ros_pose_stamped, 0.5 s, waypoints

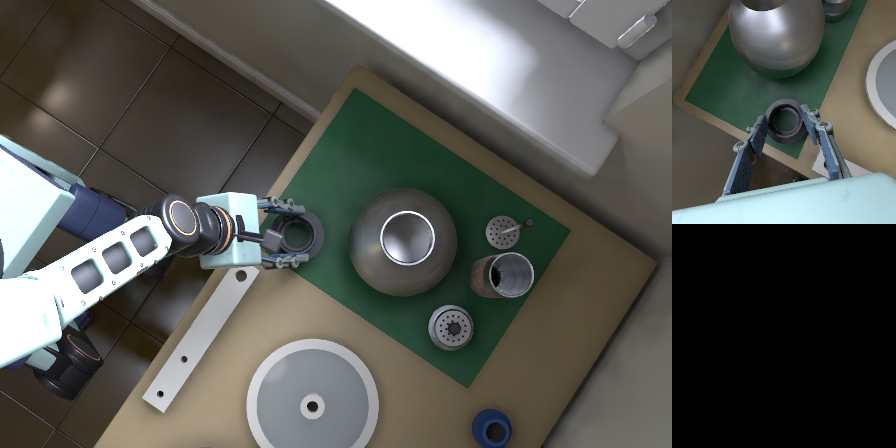R 394 300 56, 41 33 -85, 63 -77 1, 57. Base. Camera 485 252 1345, -4 7 -100, 82 57 1
pose: {position: {x: 0.3936, y: 0.3004, z: 0.0559}, orientation: {x: -0.906, y: -0.324, z: -0.257, w: 0.088}}
gripper: {position: 0.0569}
base: {forward: 0.0000, left: 0.0000, turn_left: 0.000}

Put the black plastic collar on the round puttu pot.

pose: {position: {x: 0.4412, y: 0.3294, z: 0.1918}, orientation: {x: -0.909, y: -0.316, z: -0.258, w: 0.086}}
gripper: {position: 0.0466}
